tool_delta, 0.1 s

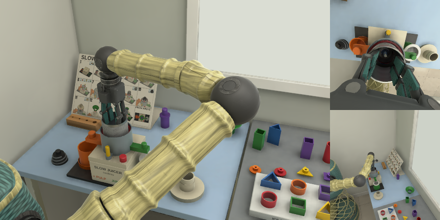R -189 683 1038, 0 100 0, 87 0 -49, 45. Base. Camera 926, -1 53 85, 100 1 0

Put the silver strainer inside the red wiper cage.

R501500527500500500501 B500500500
